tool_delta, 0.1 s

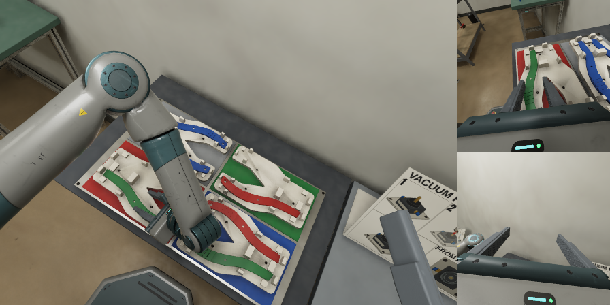R 250 235 49, 0 7 100, 97 24 -2, 128. L -147 751 220, -62 66 42, 56 -1 83, 48. Base. Camera 803, 11 88 47, 99 -13 0

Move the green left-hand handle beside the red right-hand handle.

R500499501500500500500 L495481502502501500500 B500500500
